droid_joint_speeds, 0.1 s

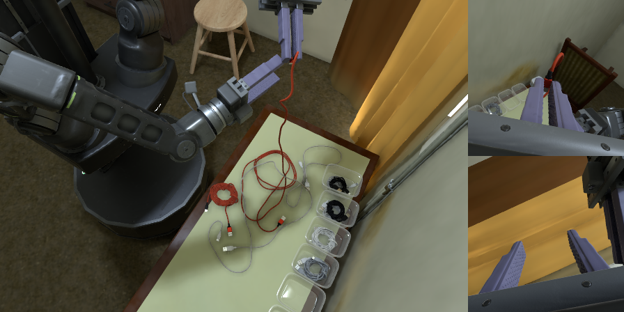R joints -18 24 -5 119 112 63 -50, 530 121 507, 34 93 14, 12 -19 97, 61. L joints -2 2 -1 95 45 55 111, 571 91 600, 49 -78 -40, -79 -59 17, 10. Torso joints 369. Camera 719 -361 1045, -25 41 -87, 86 52 0

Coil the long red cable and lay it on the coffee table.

[0.00, 0.00, 0.00, 0.00, 0.00, 0.00, 0.00, 0.45, 0.01, -0.59, -0.05, 0.94, 0.67, -0.26, -0.94, 1.00, 0.000]
